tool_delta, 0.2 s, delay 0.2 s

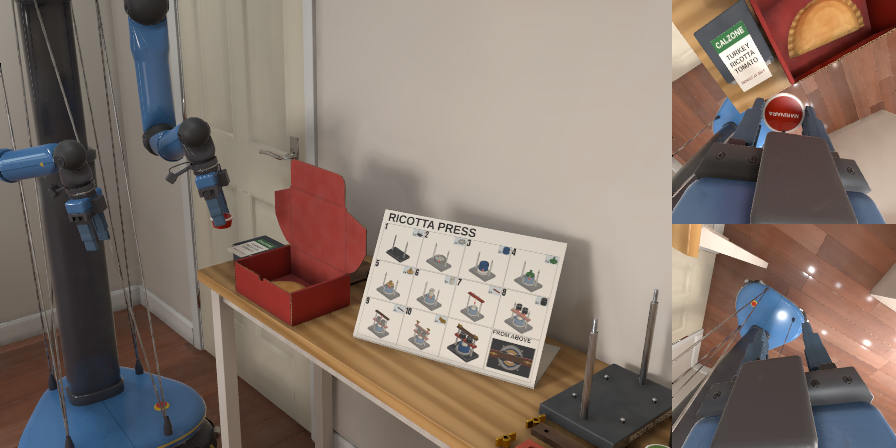R -594 682 1735, 16 99 6, -21 9 -97, 50. L -293 642 1792, 24 97 0, 0 0 -100, 56. Base. Camera 841, 0 35 94, 100 1 0

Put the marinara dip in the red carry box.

R500501500500500500500 L500501500500500500495 B567413642
